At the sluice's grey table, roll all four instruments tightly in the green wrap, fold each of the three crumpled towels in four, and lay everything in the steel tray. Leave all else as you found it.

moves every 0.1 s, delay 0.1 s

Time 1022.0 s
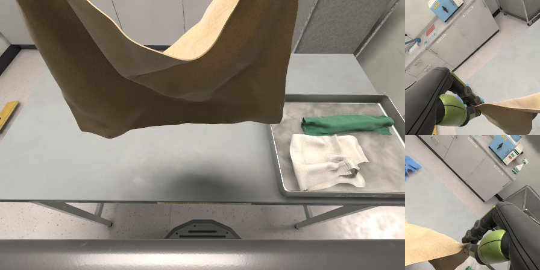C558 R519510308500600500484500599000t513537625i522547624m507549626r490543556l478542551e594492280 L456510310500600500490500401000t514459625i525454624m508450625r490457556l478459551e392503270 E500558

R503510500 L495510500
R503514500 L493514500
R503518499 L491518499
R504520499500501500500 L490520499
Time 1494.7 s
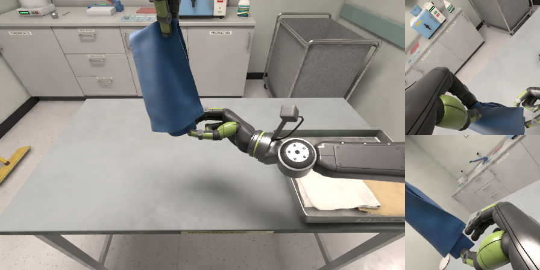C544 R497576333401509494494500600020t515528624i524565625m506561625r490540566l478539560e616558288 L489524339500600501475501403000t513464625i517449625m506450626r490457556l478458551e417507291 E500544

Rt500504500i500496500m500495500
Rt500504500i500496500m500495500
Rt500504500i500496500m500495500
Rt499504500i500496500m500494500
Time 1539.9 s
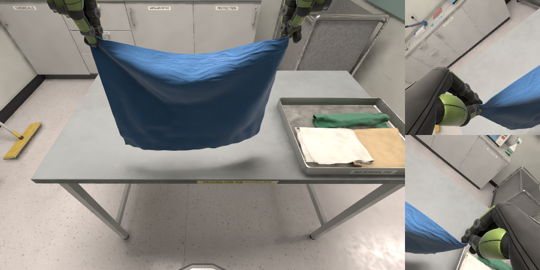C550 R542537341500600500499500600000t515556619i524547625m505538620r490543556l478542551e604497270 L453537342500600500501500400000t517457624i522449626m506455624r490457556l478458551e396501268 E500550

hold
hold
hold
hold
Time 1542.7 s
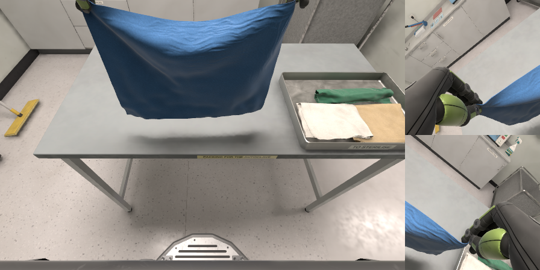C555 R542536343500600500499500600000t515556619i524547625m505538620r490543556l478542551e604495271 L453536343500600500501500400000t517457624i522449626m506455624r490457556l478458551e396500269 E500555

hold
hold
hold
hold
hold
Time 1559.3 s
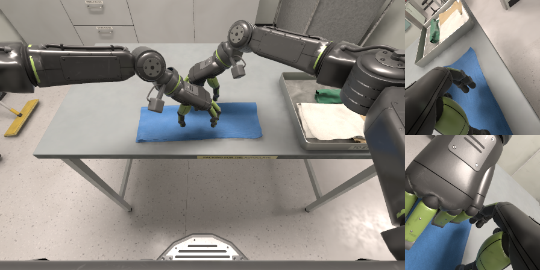C555 R501615365499600499400499500074t515503624i523591626m506592625r490540566l479539559e575555314 L499615342500600500400500493074t515498624i524409625m506409625r490460566l478461559e412546307 E500555

L502500499500501500500
L501499499
hold
hold
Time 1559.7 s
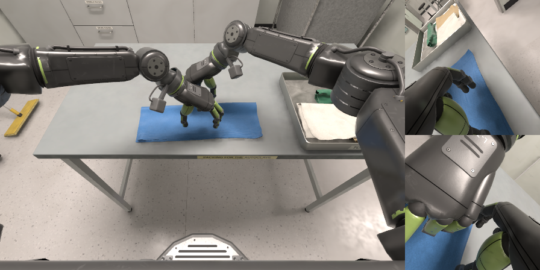C555 R499616366499600500400499496074t515503624i523591626m506592625r490540566l479539559e573556314 L501615342501600500400501497074t515498624i524409625m506409625r490460566l478461559e414547308 E500555

R500501499 L500501499
R500504499 L500503499
R500507499 L500507499
R500508499 L500509499e504503502
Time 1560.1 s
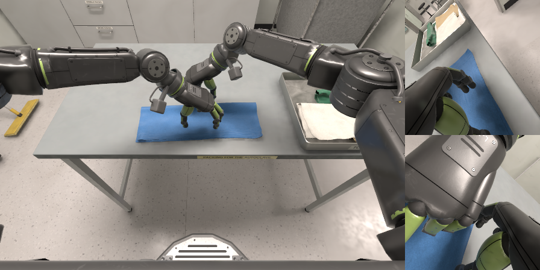C555 R499617366499600500400499497074t515503624i523591626m506592625r490540566l479539559e573556314 L501617342501600500400501497074t515498624i524409625m506409625r490460566l478461559e414548308 E500555

R500509499 L500509499
R501509499 L501508499
R501508499 L501507499
R501505499e495501502 L500505499
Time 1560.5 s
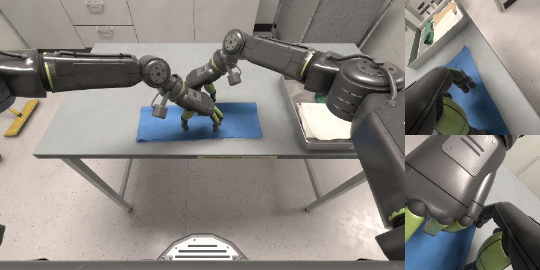C555 R499621366499600500400499497074t515503624i523591626m506592625r490540566l479539559e572559314 L501621342501600500400501497074t515498624i524409625m506409625r490460566l478461559e414549309 E500555

R500503498 L500503499
R500501499
R501503499 L500502498
R501502499 L500503499
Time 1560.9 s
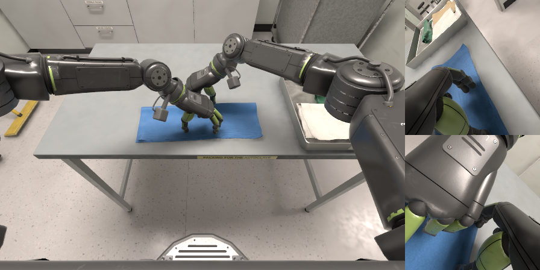C555 R499624366499600500400499497074t515503624i523591626m506592625r490540566l479539559e572559314 L501623342501600500400501497074t515498624i524409625m506409625r490460566l478461559e415551309 E500555

R500503499 L500503499
R500502499 L501502499
hold
hold
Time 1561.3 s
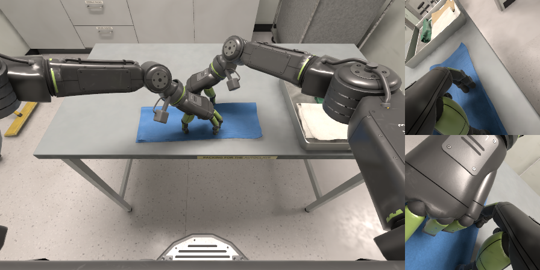C555 R499625366499600500400499497074t515503624i523591626m506592625r490540566l479539559e571560314 L501624342501600500400501497074t515498624i524409625m506409625r490460566l478461559e415552309 E500555

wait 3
Rt500506500i500496500m500495500 Lt500494500i500506500m500505500
hold
Rt500506500m500495500 Lt500494500i500506500m500505500
Rt500505500i500496500m500495500 Lt500495500i500506500m500505500
Rt500505500m500495500 Lt500495500i500506500m500505500
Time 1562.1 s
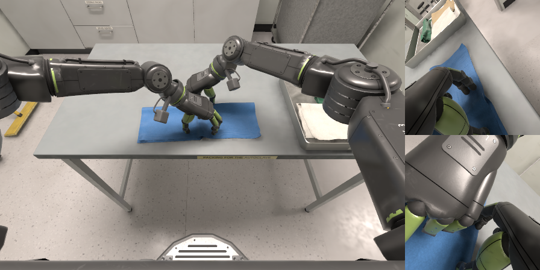C555 R499625366499600500400499497065t515507624i523587626m506587625r490540566l479539559e571560314 L501624342501600500400501497065t515494624i524414625m506413625r490460566l478461559e415552309 E500555

Rt500505500i500496500m500495500 Lt500495500i500505500m500505500
Rt500504500i500496500m500495500 Lt500495500i500505500m500505500
Rt500504500i500496500m500495500 Lt500495500i500505500m500505500
Rt500504500i500496500m500495500 Lt500495500i500505500m500505500
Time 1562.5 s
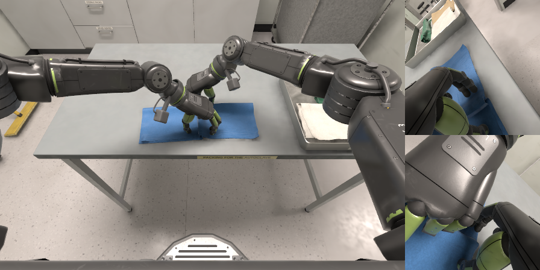C555 R499625366499600500400499497054t515512624i523583626m506581626r490540566l479539559e571560314 L501624342501600500400501497054t515489624i524420625m506419625r490460566l478461559e415552309 E500555

Rt500504500i500495500m500495500 Lt500495500i500505500m500505500
Rt500504500i500495500m500495500 Lt500495500i500505500m500505500
Rt500504500i500495500m500495500 Li500505500m500505500
Rt500504500i500494500m500494500 Lt500496500i500505500m500505500
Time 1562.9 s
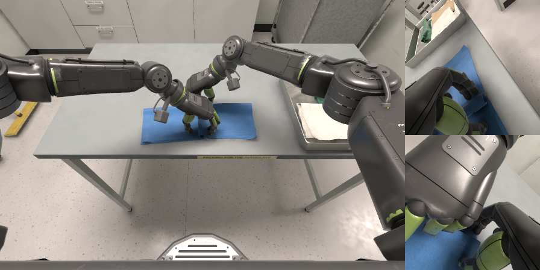C555 R499625366499600500400499497045t515516624i523577626m506575626r490540566l479539559e571560314 L501624342501600500400501497043t515484624i524426625m506426625r490460566l478461559e415552309 E500555

Rt500498500i500494500m500495500 Lt500496500i500505500m500505500
Ri500494500m500494500 Lt500495500i500505500m500505500
Ri500494500m500494500 Li500505500m500505500
Ri500494500m500494500 Lt500495500i500505500m500505500
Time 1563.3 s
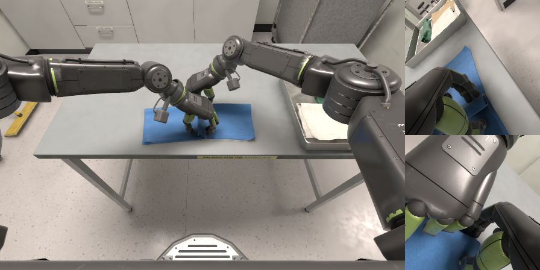C555 R499625366499600500400499497037t515517624i523570626m506568626r490540566l479539559e571560314 L501624342501600500400501497034t515481624i524431625m506432625r490460566l478461559e415552309 E500555

Ri500494500m500494500 Lt500495500i500505500m500505500
Ri500494499m500494499 Lt500495500i500505500m500505500
R501500499i500493499m500494499 Lt500495500i499505500m500505500
Ri500494500m500495500 Lt501494500i499505500m500505500
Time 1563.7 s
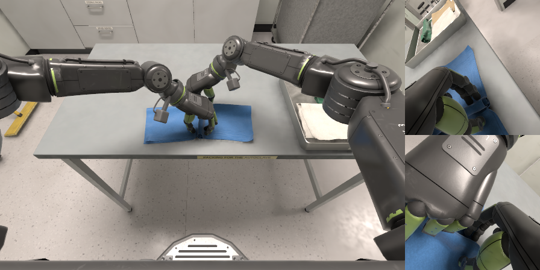C555 R499625366499600500400499497031t514516624i523563626m506560625r490540566l479539559e571560314 L501624342501600500400501497024t514476624i524437625m506437625r490460566l478461559e415552309 E500555

Rm500496500 Lt501494500i500505500m500506500
Ri500495500m500496500 Lt501494500i500506500m500506500
Ri500494500m500495500 Lt501493500i500506500m500506500
Ri500494500m500495500 Lt500497500i500507500m500507499
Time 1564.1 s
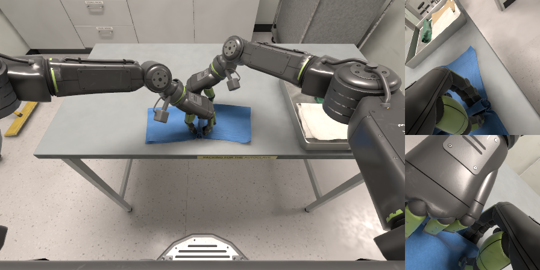C555 R499625366499600500400499497025t515516624i524557626m506555625r490540566l479539559e571561314 L501624342501600500400501497016t515473625i524442626m506442626r490460566l478461559e415552309 E500555

Ri500494499m500495500 Li500508499m500508498
Ri500493499m500495500 Lt501497499i499509498m500503498
Rt501511499i499496498m500498498 Lt502487497i498506498m499506497
Rt502522496i498493497m499494496r500500498l500501498 Lt503476493i497510496m499510495r500499498l501499498
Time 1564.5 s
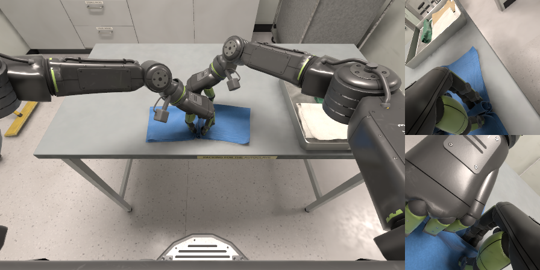C555 R499625366499600500400499497018t515516624i524550625m506548625r490540566l479539559e571561314 L501624342501600500400501497013t514475626i525447626m507446626r490460566l478461559e415551309 E500555

Rt503532492i496489495m499490493r500500497l501500497 Lt504467489i496513494m498514493r500500497
Rt502527492i497489496m499489495l501500497 Lt505465487i496515493m498515492l501499497
Ri497489495m499490495r500500497l501501498 Lt504470488i496512494r500500497
Rt502523492i496488494m499490495r500500497l500500498 Lr500500497l500500498
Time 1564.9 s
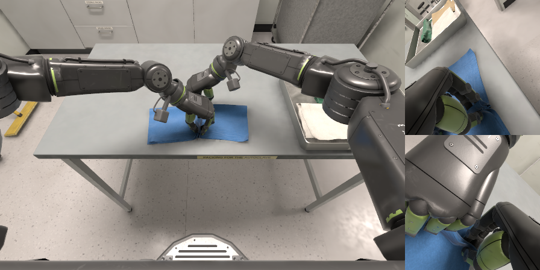C555 R499625366499600500400499497000t516530623i523546624m505544623r490540563l479539557e571561314 L501624342501600500400501497002t514468624i526451625m505449625r490460563l479460557e415551309 E500555

R500499499t502525491m499490494l500500498 Lt503470488l500500498
Rr500500497l500500498 Li493512495r500500497l500500498
Rt502525491l500501498 Lt504470488i493513495l500499498
Rt502525491r500501497l500501498 Li494514494m496513493r500499497l500499498
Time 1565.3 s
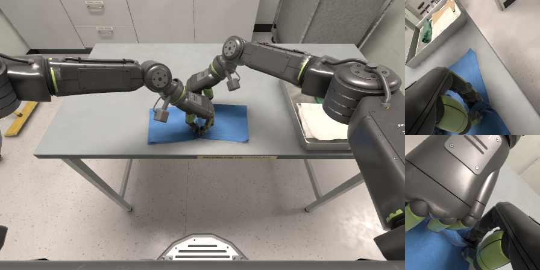C555 R499625366499600500400499497000t516531623i522546624m506544624r490540560l479540554e571561314 L501624342501600500400501496002t515467624i525450625m508450625r490460560l479460554e415551309 E500555

Rl500501498 Lt504470488i497517493l500499498
Lm496513494r500499498l500499498
Rr500501499l500501499 Lr500499498
Rl500501499 Lt503468487
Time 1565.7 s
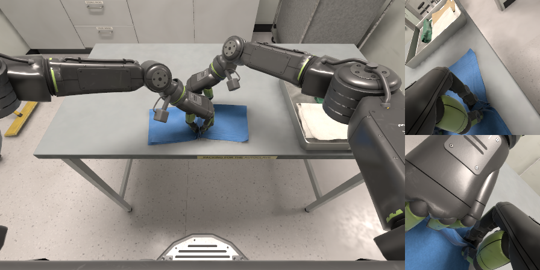C555 R499625366499600500400499497000t516531623i522546624m506544624r490540558l478541552e571561314 L501624342501600500400501496002t515467625i521450626m508450625r490459557l478459552e415551309 E500555

Rr499501499 Lm496514493r500499499
Rr499501499 Lr499499499
Li496516493
Rr500502499 Lm497514492
Lr500499500
Lt504466486
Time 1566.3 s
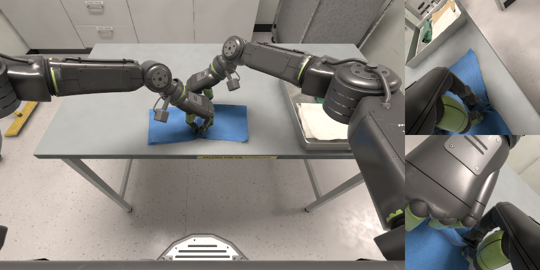C555 R499625366499600500400499497000t516531623i522546624m506544624r490542556l478542551e571561314 L501624342501600500400501496001t515468625i524452625m507451626r490458556l478458551e415551309 E500555

hold
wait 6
Rt502522492i497491495m499493495r500500501l500500501
Rt500510497i501504500m500506499r500499502
R500498499t499495501i502520502m501522502r500499505l500499504
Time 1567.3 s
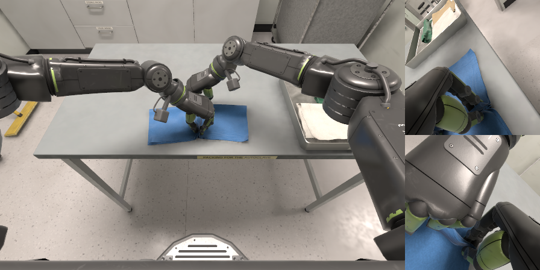C555 R499625366499600500400499497000t516532623i521547624m506545624r490543556l478542551e571561314 L501624342501600500400501497001t515468625i525452625m506451626r490457556l478458551e415551309 E500555

Rt499489502i502521502m501526502r500498505l501498505
Rt499486502i501520500m500523501
Rt500492501i500512499m500510500r500500502
Rr500500502l500500502
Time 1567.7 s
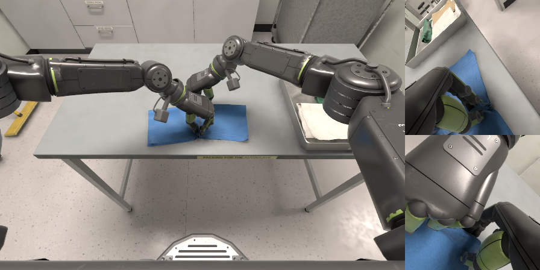C555 R499625366499600500400499497033t515522625i523569625m506572625r490541562l478540556e571560314 L501624342501600500400501497001t515468625i525452625m506451626r490457556l478458551e415551309 E500555

Ri500502500r500500502
Rr500500502l500500502
Rr500500502
hold
R500498499r500499501l501499501
R500497499r500499501
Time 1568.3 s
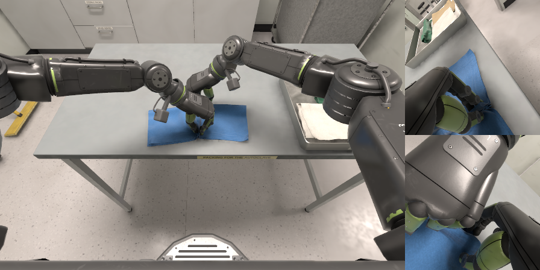C555 R499625366499600500400499497037t515521625i523573625m507573625r490541565l478540559e571560314 L501624342501600500400501497001t515468625i525452625m506451626r490457556l478458551e415551309 E500555

R499496499
R498495499
R497496499
R496497499
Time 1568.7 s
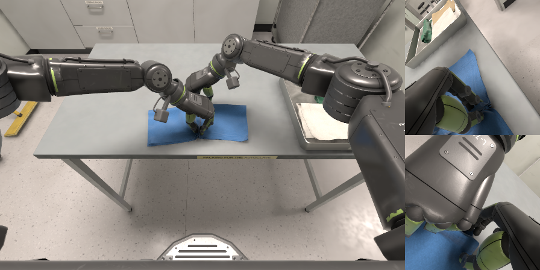C555 R498623366499600500400499497037t515521625i523573625m507573625r490540566l479539559e571560314 L501624342501600500400501496001t515468625i525452625m506451626r490457556l478458551e415551309 E500555

R496498499
R496498499
R497499499
R497501499
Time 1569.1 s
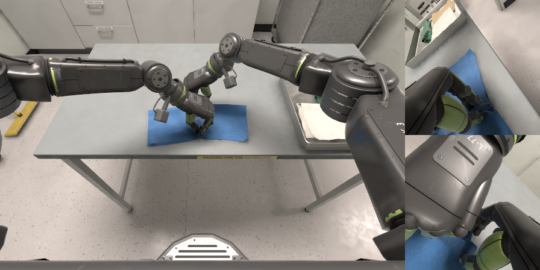C555 R496623366499600500400499497037t515521625i523573625m507573625r490540566l479539559e570560314 L501624342501600500400501496001t515468625i525452625m506451626r490457556l478458551e415551309 E500555

R499502499
R500502498
R501502498
R500502499
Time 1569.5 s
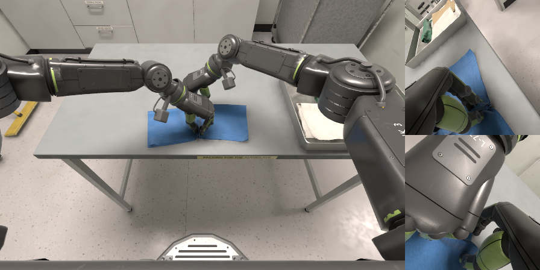C555 R496624366499600500400499497037t515521625i523573625m507573625r490540566l479539559e569560314 L501624342501600500400501496001t515468625i525452625m506451625r490457556l478458551e415551309 E500555

R500501499
R500500499
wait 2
Rt500506499i500496500m500495500
Rt500506500
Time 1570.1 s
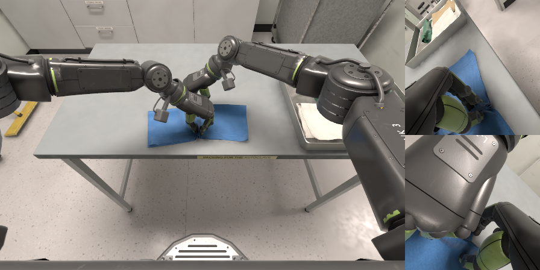C555 R496625366499600500400499497037t515521625i523573625m507573625r490540566l479539559e569561314 L501624342501600500400501496001t515468625i525452625m506451625r490457556l478458551e415551309 E500555

Ri500496500m500495500
Rt500504500i500496500m500495500
Rt500505500i500496500m500495500
Rt500505500i500496500m500495500
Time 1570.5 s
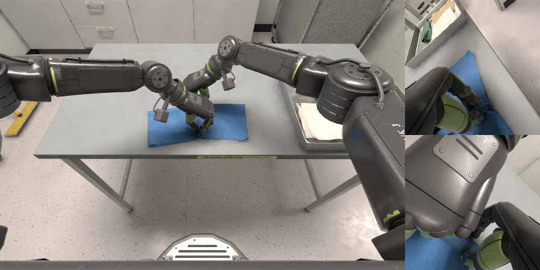C555 R496625366499600500400499497026t515526625i523568625m507567625r490540566l479539559e569561314 L501624342501600500400501496001t515468625i525452625m506451625r490457556l478458551e415551309 E500555

Rt500505500i500496500m500495500
Rt500505500i500496500m500495500
Rt500505500i500496500m500495500
Rt500505500i500496500m500495500
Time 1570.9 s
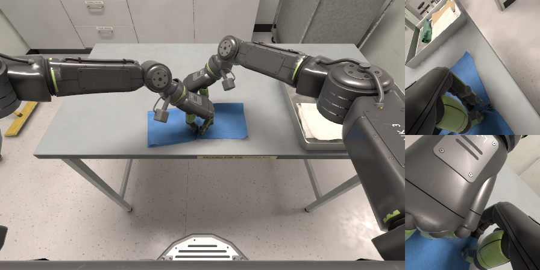C555 R496625366499600500400499497015t515531625i524563625m507560625r490540566l479539559e569561314 L501624342501600500400501496001t515468625i525452625m506451625r490457556l478458551e415551309 E500555

Rt500505500i500495500m500495500
Rt500506500i500495500m500495500
Rt500506499i500495500m500495500
Rt500508499i500494500m500494500
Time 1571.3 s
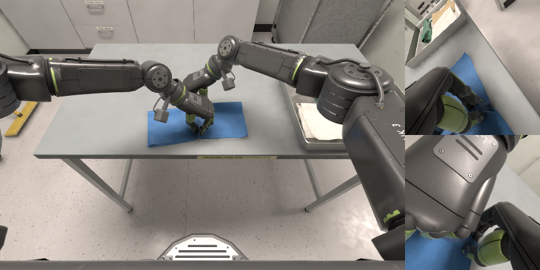C555 R496625366499600500400499497007t515535625i524558626m507555626r490540566l479539559e569561314 L501624342501600500400501496001t515468625i525452625m506451625r490457556l478458551e415551309 E500555

Rt500503499i500493500m500493500
Ri500492499m499493499
Ri499491497m499497498
R501501499t501517495i498492497m499492495r500500499l500500499
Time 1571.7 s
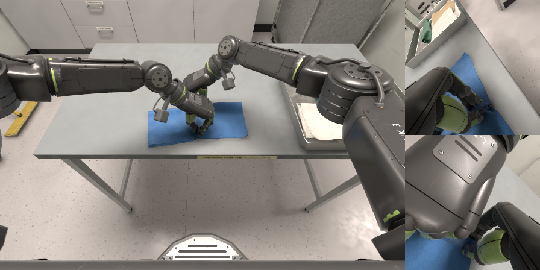C555 R496625366499600500400499497004t515534626i525554627m507551627r490540566l479539559e569561315 L501624342501600500400501496001t515468625i525452625m506451625r490457556l478458551e415551309 E500555

Rt502528490i496490495m499488493r500500497l500500498
Rt504536485i495486494m498484491l501500497
Rr500500497
Rr500500497l501501497
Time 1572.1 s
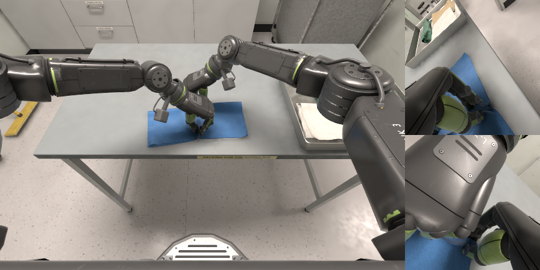C555 R496625366499600500400499497001t515535626i523551626m509551626r490540563l479539558e569561315 L501624342501600500400501496001t515468625i525452625m506451625r490457556l478458551e415551309 E500555

hold
Rr500500497l500500498
Rr500500497l500500498
Rl500500498
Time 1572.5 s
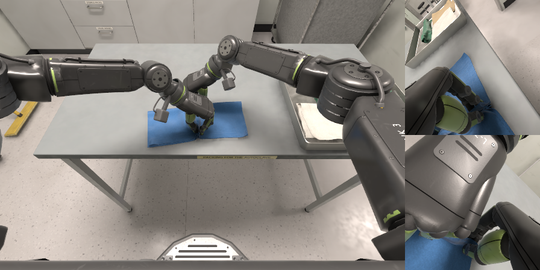C555 R496625366499600500400499497001t515536626i523551626m506551627r490540560l479539554e569561315 L501624342501600500400501496001t515468625i525452625m506451625r490457556l478458551e415551309 E500555

Rr500501498l500501498
hold
Rr499501498l500501499
Rr499501499l500501499
hold
Rr500502499l500501499
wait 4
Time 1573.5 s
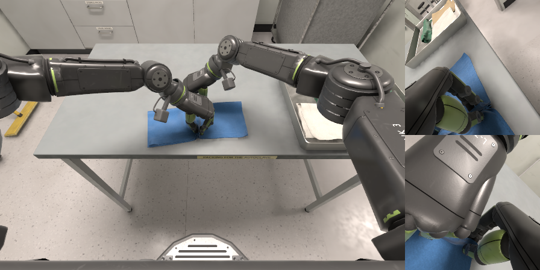C555 R496625366499600500400499497001t515536626i523551626m506551627r490543556l478542551e569561315 L501624342501600500400501496001t515468625i525452625m506451625r490457556l478458551e415551309 E500555

R500500499 L499501498
R500499499 L499499498
R500497499m498483490 L499497498
R501494499i497485493 L500495499
R501491499 L500492499500501500500
R501490499i495486493 L500490499
